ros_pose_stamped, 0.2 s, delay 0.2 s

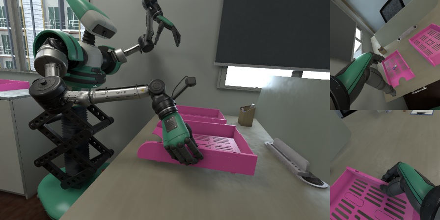R 708 -434 64, 60 22 -77, 11 -97 -20, 3, tips 15 33 124, 21 51 125, 4 52 125, -12 53 121, -28 49 109. L 512 31 428, 0 0 -100, -100 0 0, 96, tips 15 12 123, 21 -106 124, 4 -106 125, -13 -107 122, -28 -104 102. Camera 671 -852 287, -15 96 -24, 98 17 7
right_pose: {position: {x: 0.7080, y: -0.4341, z: 0.0636}, orientation: {x: -0.940, y: -0.018, z: -0.323, w: 0.111}}
right_gripper: {position: 0.0034}
right_thumb: {thumb_x: 0.0147, thumb_y: 0.0332, thumb_z: 0.1237}
right_index: {index_x: 0.0206, index_y: 0.0512, index_z: 0.1248}
right_middle: {middle_x: 0.0035, middle_y: 0.0519, middle_z: 0.1254}
right_ring: {ring_x: -0.0123, ring_y: 0.0528, ring_z: 0.1206}
right_little: {little_x: -0.0282, little_y: 0.0491, little_z: 0.1089}
left_pose: {position: {x: 0.5119, y: 0.0314, z: 0.4278}, orientation: {x: 0.707, y: -0.707, z: -0.001, w: 0.000}}
left_gripper: {position: 0.0960}
left_thumb: {thumb_x: 0.0151, thumb_y: 0.0120, thumb_z: 0.1231}
left_index: {index_x: 0.0211, index_y: -0.1057, index_z: 0.1242}
left_middle: {middle_x: 0.0040, middle_y: -0.1062, middle_z: 0.1253}
left_ring: {ring_x: -0.0125, ring_y: -0.1069, ring_z: 0.1216}
left_little: {little_x: -0.0281, little_y: -0.1044, little_z: 0.1022}

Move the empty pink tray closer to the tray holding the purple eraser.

right_pose: {position: {x: 0.7139, y: -0.4242, z: 0.0504}, orientation: {x: -0.940, y: -0.030, z: -0.321, w: 0.114}}
right_gripper: {position: 0.0000}
right_thumb: {thumb_x: 0.0200, thumb_y: 0.0719, thumb_z: 0.1038}
right_index: {index_x: 0.0191, index_y: 0.0299, index_z: 0.1136}
right_middle: {middle_x: 0.0054, middle_y: 0.0359, middle_z: 0.1156}
right_ring: {ring_x: -0.0123, ring_y: 0.0507, ring_z: 0.1194}
right_little: {little_x: -0.0278, little_y: 0.0477, little_z: 0.1082}
left_pose: {position: {x: 0.5116, y: 0.0315, z: 0.4279}, orientation: {x: 0.707, y: -0.707, z: -0.001, w: 0.000}}
